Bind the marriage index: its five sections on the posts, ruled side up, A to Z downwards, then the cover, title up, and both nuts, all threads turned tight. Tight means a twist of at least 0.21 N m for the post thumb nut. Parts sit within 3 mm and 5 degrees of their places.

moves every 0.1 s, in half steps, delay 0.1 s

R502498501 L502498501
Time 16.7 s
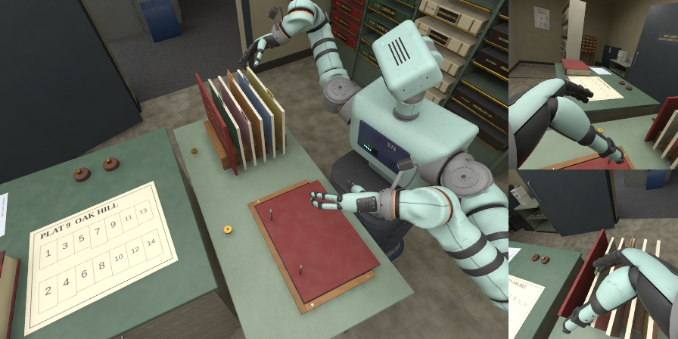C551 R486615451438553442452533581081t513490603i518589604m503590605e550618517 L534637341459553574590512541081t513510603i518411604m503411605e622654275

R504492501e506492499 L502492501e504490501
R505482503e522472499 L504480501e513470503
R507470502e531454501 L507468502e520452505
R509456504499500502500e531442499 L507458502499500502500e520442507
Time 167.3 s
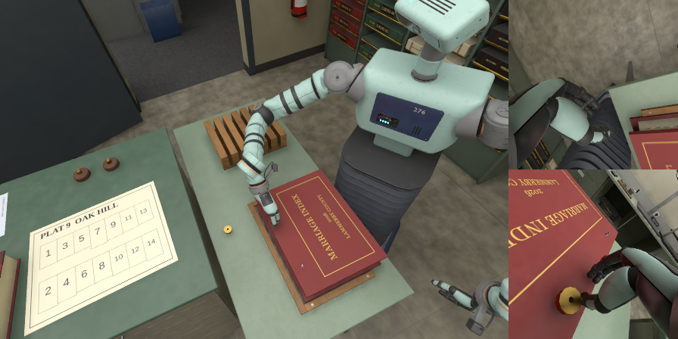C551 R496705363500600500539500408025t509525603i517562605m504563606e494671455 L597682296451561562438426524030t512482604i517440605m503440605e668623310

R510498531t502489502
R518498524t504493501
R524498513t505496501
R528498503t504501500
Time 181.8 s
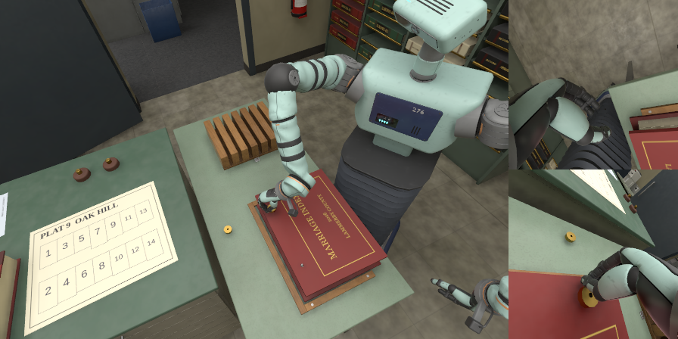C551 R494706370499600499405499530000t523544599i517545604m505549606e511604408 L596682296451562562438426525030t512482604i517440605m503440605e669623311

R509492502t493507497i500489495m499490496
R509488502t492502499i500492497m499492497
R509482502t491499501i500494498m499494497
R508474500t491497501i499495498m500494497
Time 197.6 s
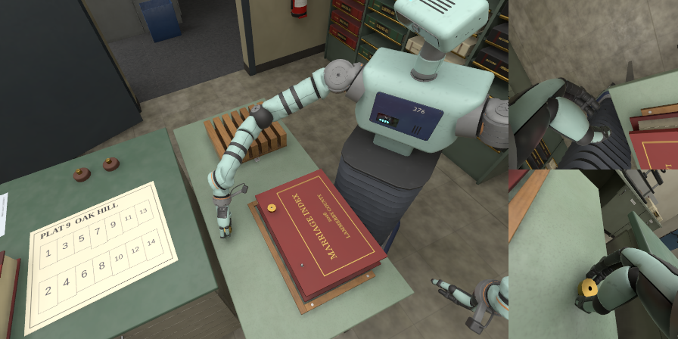C551 R456725362500600500488500401028t513518604i518559605m503559605e493667448 L597682296451561562438426525030t512482604i517440605m503440605e668623311

Ri500495500m500495500
Rt500504500i500494500m500497500
Rt500502499i500498499m500499499
Rt501509498i499495498m501498499
Rt501515496i499492497m501496498
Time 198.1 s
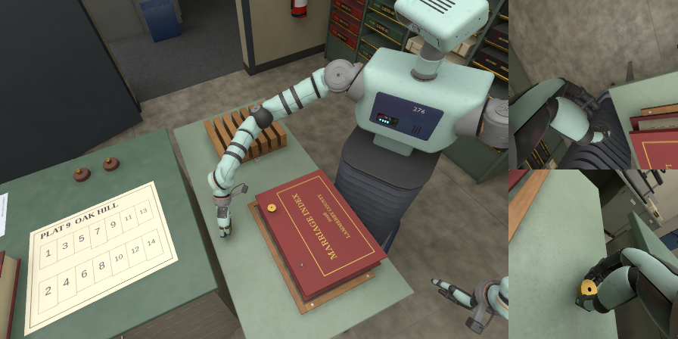C551 R456724362500600500488500401023t513520605i518554606m503556606e493667448 L597682296451561562438426525030t512482604i517440605m503440605e668623311

hold
Rt501510498i500494499
R502492501i500494498
R500486502
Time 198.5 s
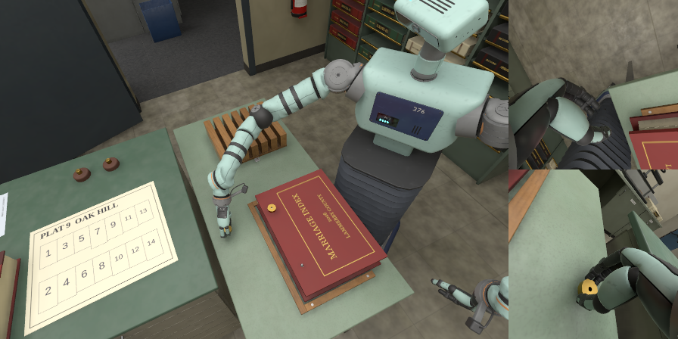C551 R456725362500600500488500401022t513521604i518554605m504556605e493667448 L597682296451561562438426525030t512482604i517440605m503440605e668623311

R501472504
R503458503500498500500
R504440501500494500500
R504426499500494500500
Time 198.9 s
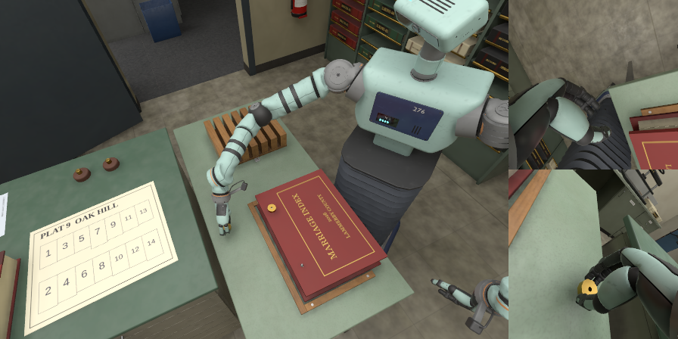C551 R456719362500600500488500401022t513521604i518554605m504556605e492665449 L597682296451561562438426525030t512482604i517440605m503440605e668623311

R513426493500492500500t501512497i499493498
R525428485500490500500t501514497i499492498m500495499
R543442475500490498500t501515496i499491497m500495498
R561458462500490498500
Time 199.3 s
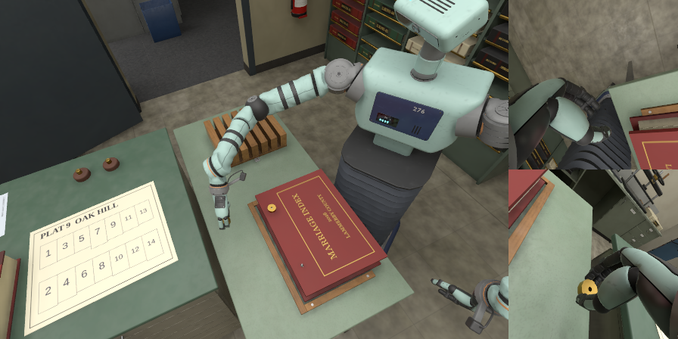C551 R459704360499600500495500400022t513521604i518554605m504556605e489658450 L597682296451561562438426525030t512482604i517440605m503440605e668623311

R573474453500490500500m500494498
R582486449500490500500
R587490445500492500500
R587494445500492500500
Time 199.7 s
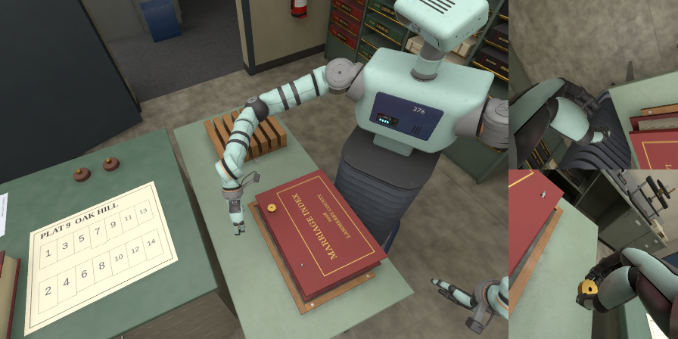C551 R474698350500600500502500400021t513522604i517554605m503556605e490657444 L597682296451562562438426525030t512482604i517440605m503440605e668623311

R584494446500494498500
R580494449500494498500t500513496i500492498m500495498
R577496452500494500500t500510498i500495499m500496499
R571498454498494500500
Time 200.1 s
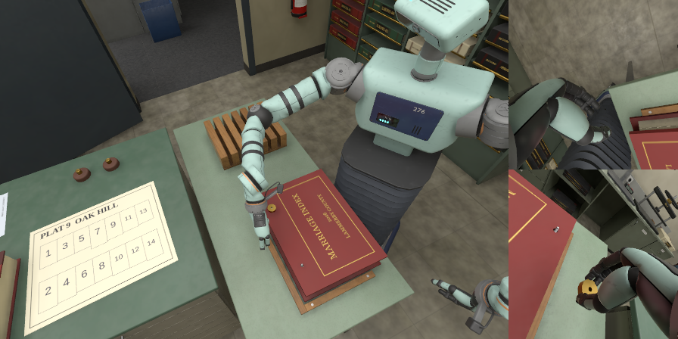C551 R493698338500600500507500400021t513521604i518554605m503556605e492658434 L597682296451561562438426525030t512482604i517440605m503440605e668623311

R568498456498494500500
R564498459500494500500i500494498
R557500463
R550498467500496500500t500511497i500493498
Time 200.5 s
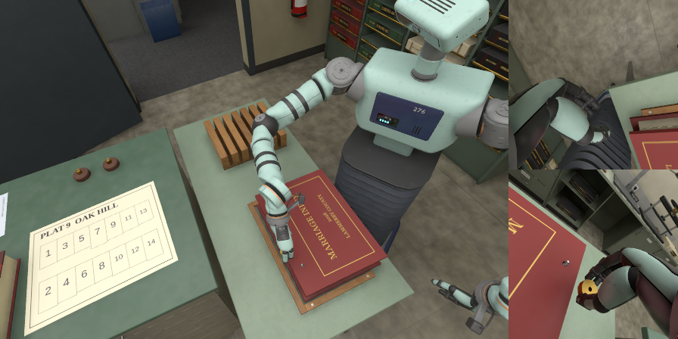C551 R508698327500600500512500401022t513521604i518554605m503556606e497659423 L597682296451561562438426525030t512482604i517440605m503440605e668623311

R537496476
R524498488
R511496495498500499500
hold
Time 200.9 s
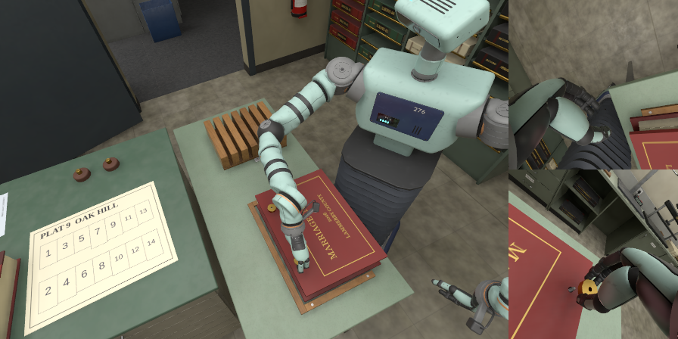C551 R517699321500600501514501401021t513521604i518554605m503556606e501659417 L597682296451561562438426525030t512482604i517440605m503440605e668623311

R501496504
hold
hold
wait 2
R499498504
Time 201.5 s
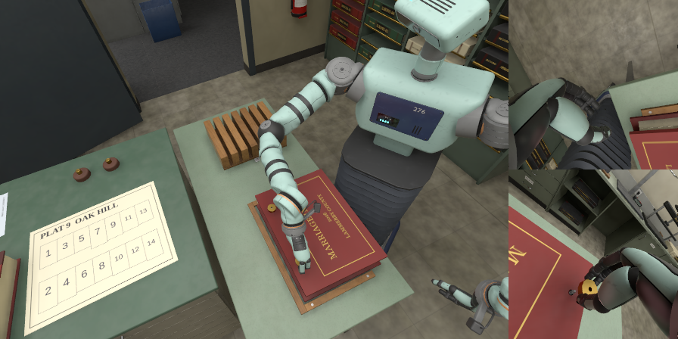C551 R517698321500600500514500401021t512521604i519554605m503556606e501659416 L597682296451561562438426525030t512482604i517440605m503440605e669623311

hold
hold
R502498501
R504502501
R507508502
